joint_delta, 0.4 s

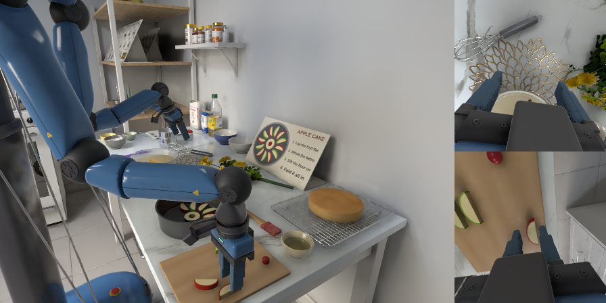R joints 25 15 78 0 -93 -44, 487 -403 46, 0 0 -100, 33 -94 0, 32. L joints 25 -8 122 0 -91 0, 421 377 156, 35 16 -92, 43 -90 0, 94. Torso joints 729. Base. Camera 382 -851 502, 20 92 -34, 98 -21 0

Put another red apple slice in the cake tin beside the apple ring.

R498501462497540501497 L499500500500500500500
